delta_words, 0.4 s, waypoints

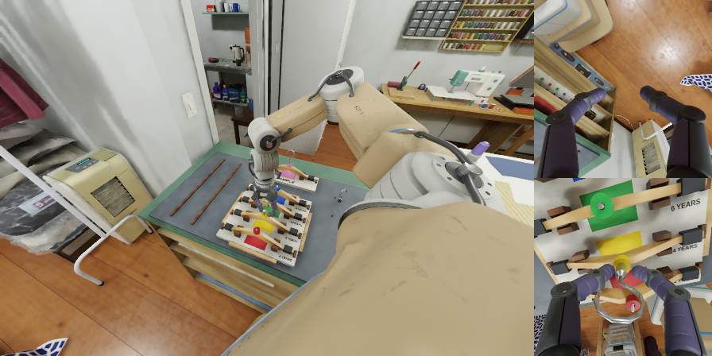R -6 532 394, 0 100 0, 78 0 -62, 20, tips 0 -18 146, 0 18 147. L -433 421 -31, 0 100 -1, -91 0 -42, 41, tips 0 29 146, 0 -29 146. Base. Head -48 43. Camera 649, 0 68 73, 100 0 0

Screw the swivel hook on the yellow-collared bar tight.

R away 1 ccw 46 open 1t500499500i500500500 L right 0 tipaway 0i500499500 B500500500
